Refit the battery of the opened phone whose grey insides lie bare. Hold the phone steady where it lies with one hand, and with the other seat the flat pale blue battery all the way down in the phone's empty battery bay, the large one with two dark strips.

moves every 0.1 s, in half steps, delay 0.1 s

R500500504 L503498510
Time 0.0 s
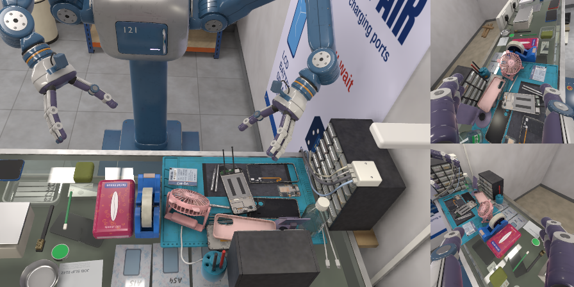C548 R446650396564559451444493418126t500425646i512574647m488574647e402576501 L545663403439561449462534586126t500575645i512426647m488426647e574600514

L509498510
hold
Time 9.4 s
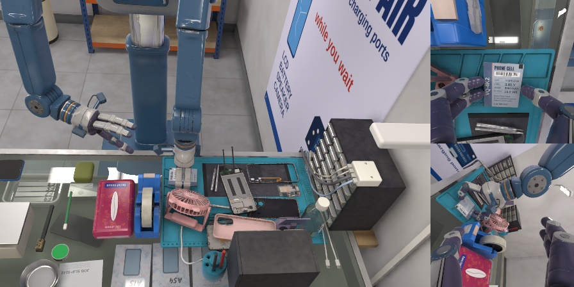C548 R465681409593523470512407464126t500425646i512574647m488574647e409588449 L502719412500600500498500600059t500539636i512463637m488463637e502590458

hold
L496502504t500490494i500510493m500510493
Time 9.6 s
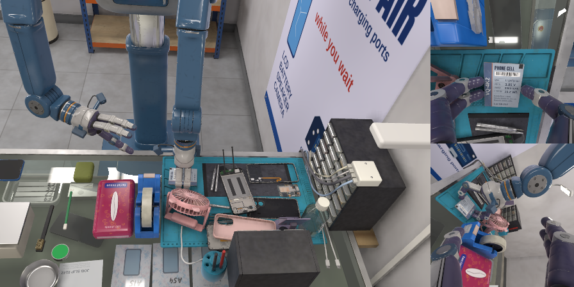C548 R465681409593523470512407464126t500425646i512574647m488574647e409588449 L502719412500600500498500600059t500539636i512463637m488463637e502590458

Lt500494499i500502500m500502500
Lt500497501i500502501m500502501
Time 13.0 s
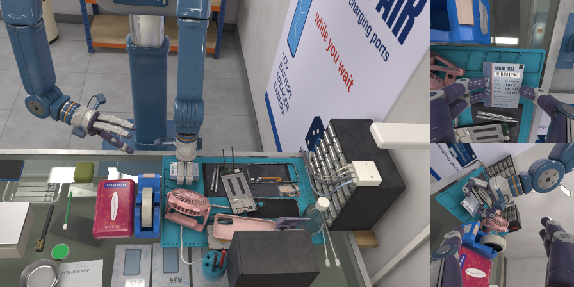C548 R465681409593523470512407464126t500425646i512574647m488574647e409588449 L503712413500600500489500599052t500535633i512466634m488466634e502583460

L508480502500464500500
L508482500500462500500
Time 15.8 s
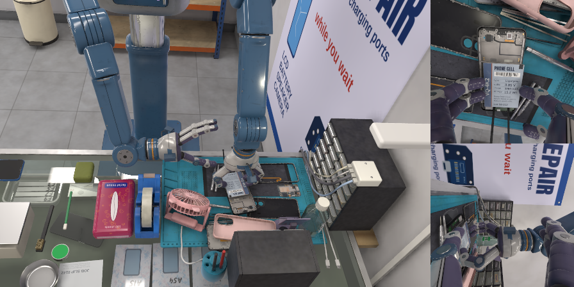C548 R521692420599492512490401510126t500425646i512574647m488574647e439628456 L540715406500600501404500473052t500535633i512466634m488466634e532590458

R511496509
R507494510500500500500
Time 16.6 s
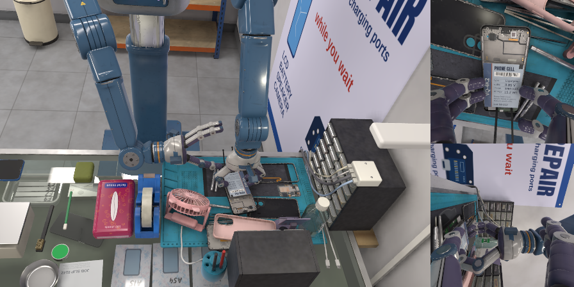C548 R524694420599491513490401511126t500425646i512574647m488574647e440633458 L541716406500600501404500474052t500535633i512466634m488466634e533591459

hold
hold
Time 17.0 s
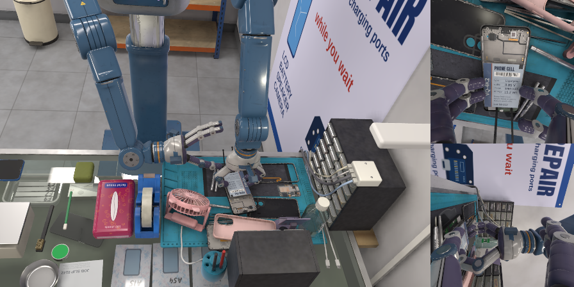C548 R524694420599491513490401511126t500425646i512574647m488574647e440633458 L541716406500600501404500474052t500535633i512466634m488466634e533591459

hold
hold
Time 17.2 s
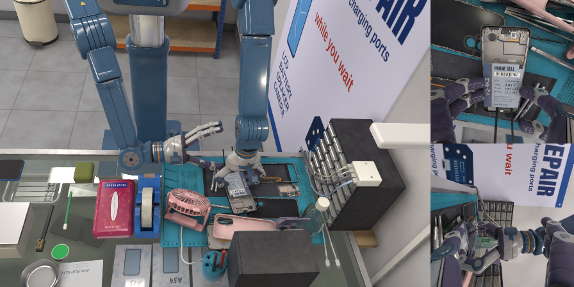C548 R524694420599491513490401511126t500425646i512574647m488574647e440633458 L541716406500600501404500474052t500535633i512466634m488466634e533591459

R503496510 L500498506500498502500
R507500510500500502500 L500498508502498502500
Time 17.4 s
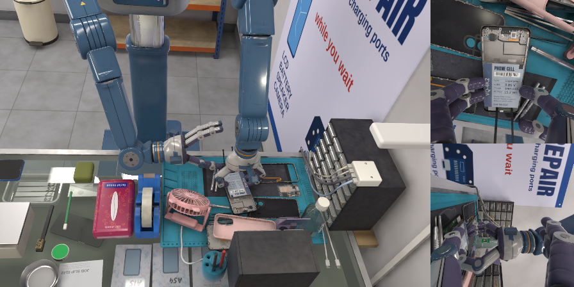C548 R524694420599491513490401511126t500425646i512574647m488574647e440633458 L541716406500600501404500474052t500535633i512466634m488466634e533591459

R507502512500500504500 L500498508502500502500
R507502512500500506500 L500500508502500502500
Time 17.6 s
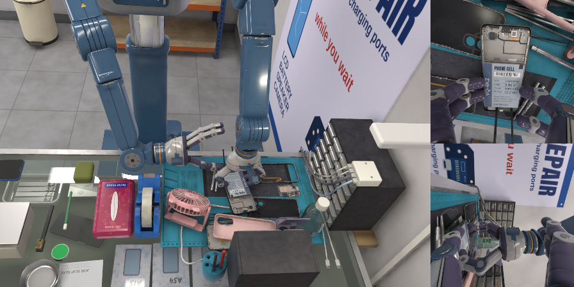C548 R525695420599492513491401511126t500425646i512574647m488574647e440635459 L541716407499600502404500473052t500535633i512466634m488466634e534591459

R503502512
R499498512500500504500 L502500506
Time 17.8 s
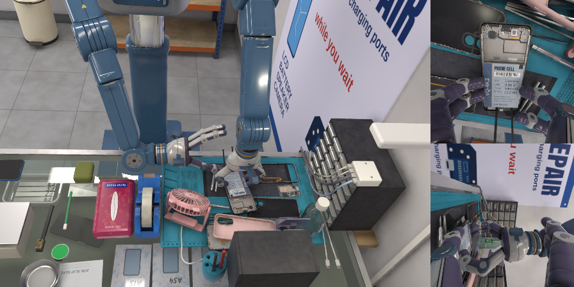C548 R526696420599494513493401511126t500425646i512574647m488574647e440635459 L541716407498600503404499473052t500535633i512466634m488466634e534591459

R497496512500500504500 L502500504
R497496514 L500500504
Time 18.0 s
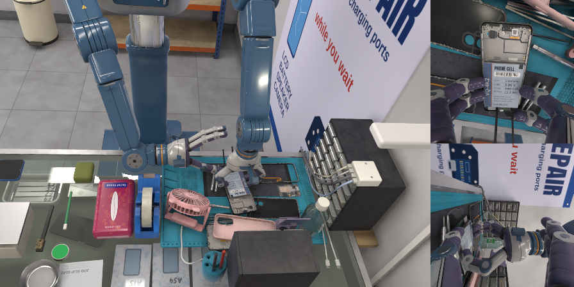C548 R527697419599496513495401511126t500425646i512574647m488574647e440636459 L541717407498600503404499473052t500535633i512466634m488466634e534592459

R497494514498498502500
R495494514 L500498506500500500500
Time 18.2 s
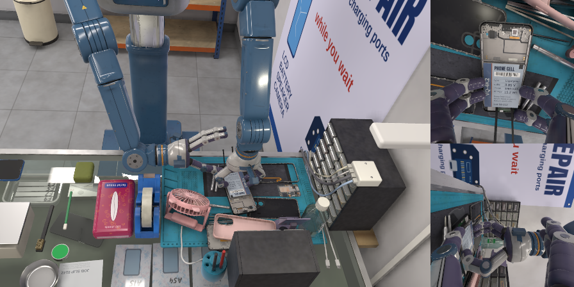C548 R527698419599497513495401512126t500427646i512574647m488574647e440637459 L541717407498600503404499473052t500535633i512466634m488466634e534592458

R495494514500500502500t500498499
Rt500497499
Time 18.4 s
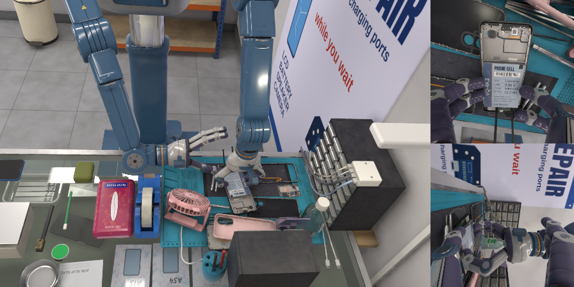C548 R527698419599498513496401512126t500428647i512574647m488574647e440636459 L541717407498600503404499473052t500535633i512466634m488466634e534592458

hold
Rt500495498
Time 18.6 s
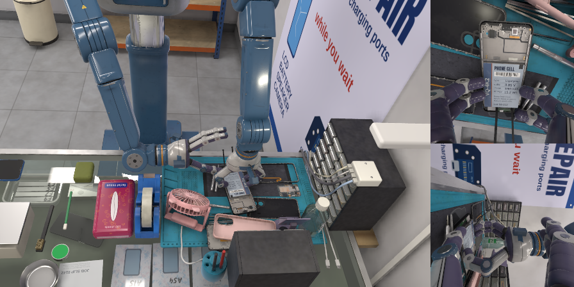C548 R527698419599498513496401512126t500428647i512574647m488574647e440636459 L541717407498600503404499473052t500535633i512466634m488466634e534592458

Rt500494498
Rt500494497
hold
Rt500493497 L500496502498500498500
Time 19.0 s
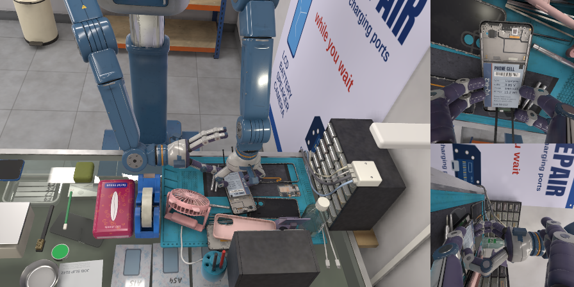C548 R527698419599498513496401512126t500427646i512574647m488574647e440636459 L541717407498600503404499473052t500535633i512466634m488466634e534592458

R495494514t500493497 L500496502496500496500
Rt500492497 L500500504
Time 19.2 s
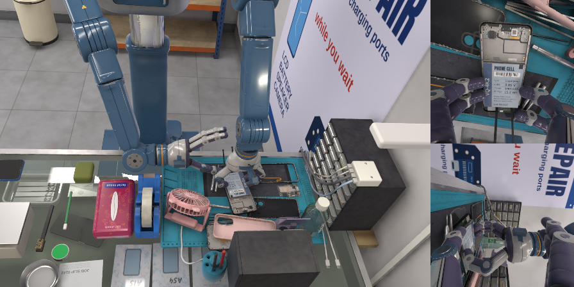C548 R527698419599498513496401512126t500427646i512574647m488574647e440636459 L541717407499600501404499473052t500535633i512466634m488466634e534592458

Rt500492496
L502502504
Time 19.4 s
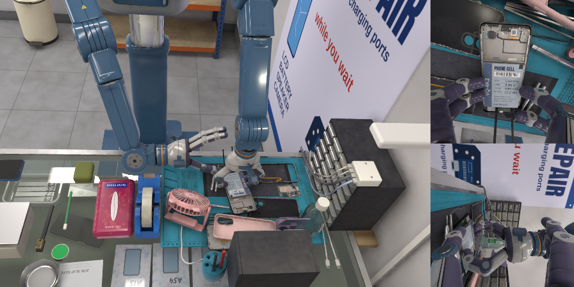C548 R527698419599498513496401512126t500427647i512574647m488574647e440636459 L541717407499600501404500473052t500535633i512466634m488466634e534592458

Rt500491496 Lt500498499i500501500m500502499
Rt500490496 Lt500499500m500501500
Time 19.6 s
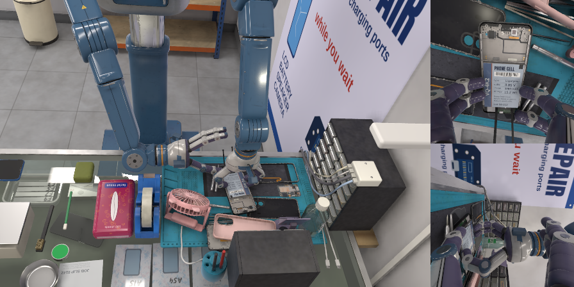C548 R527698419599498513496401512126t500427646i512574647m488574647e440636459 L541717407499600501404500473052t500535633i512466634m488466634e534592458

Lt500501502i500499502m500499502
Rt500490495 L502496502i500498503m500498503
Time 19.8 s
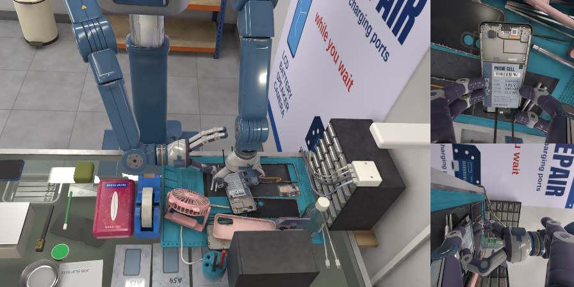C548 R527698419599498513496401512126t500427646i512574647m488574647e440636459 L541717407499600501404500473052t500535634i512466634m488466634e534592458

Rt500490495 L502492502t500501501m500498502
L500490504
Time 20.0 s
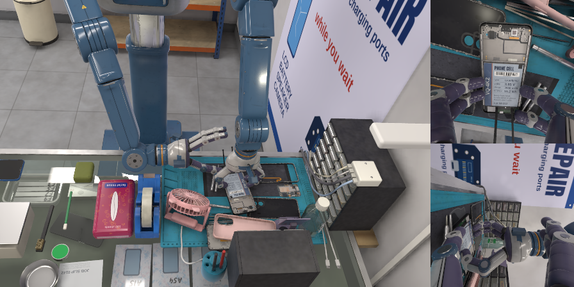C548 R527698419599497513496401512126t500427646i512574647m488574647e440636459 L541717407499600501404500473055t500536635i512464636m488464636e534592458

Rt500489495 L500488506t500498497i500504494m500504494
Lt500495494
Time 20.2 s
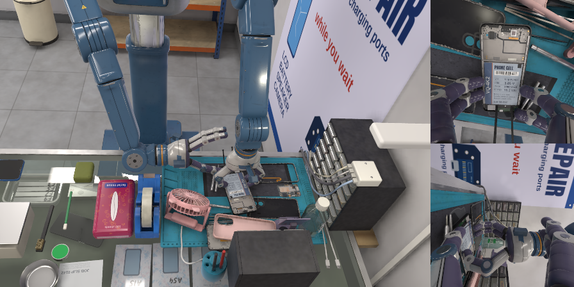C548 R527698419599497513496401512126t500427646i512574647m488574647e440636459 L541716407499600501404500473053t500535634i512466635m488466635e534591459

Rt500488495 L502498504t500489495i500509495m500509495
L502502504i500510499m500509499
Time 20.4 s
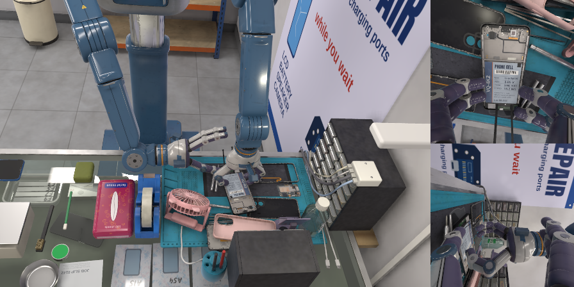C548 R527698419599497513496401512126t500427646i512574647m488574647e440636459 L541715407499600501404500473044t500530630i512470631m488470631e534590459

Rt500488494 L500504504i500505500m500505500
L500504504498500500500t500497500i500504500m500505500
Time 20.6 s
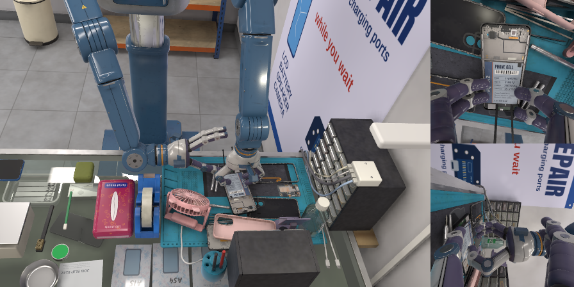C548 R527698419599497513496401512126t500426647i512574647m488574647e440636459 L541716407499600501404500473034t500526629i512475631m488474631e534591459

Rt500488493 L502504502i500502500
Rt500487493 L502504504m500502500
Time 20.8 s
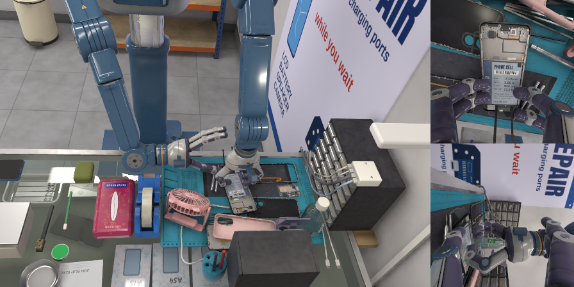C548 R527698419599497513496401512126t500426646i512574647m488574647e440636459 L541716407499600500404499473031t500524629i512476631m488476631e534591459

L500502504500500498500
L500500504
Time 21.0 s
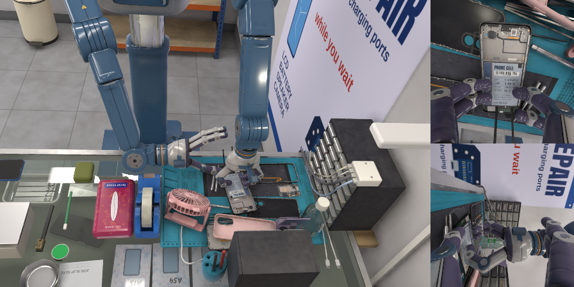C548 R527698419599497513496401512126t500426645i512574647m488574647e440636459 L541717407499600500404500473029t500524629i512477631m488477631e534591458

R495496514
Rt500487494
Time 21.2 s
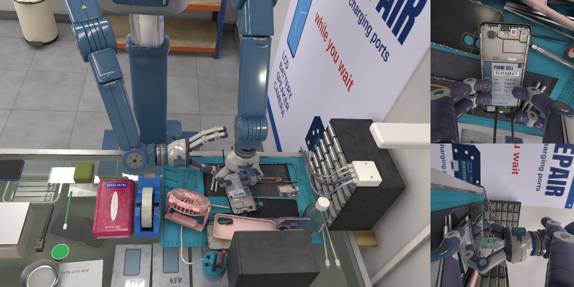C548 R527698419599497513496401512126t500426645i512574647m488574647e440636459 L541717407500600500404500473029t500524629i512477631m488477631e533591458

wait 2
Rt500486493
L502500502
hold
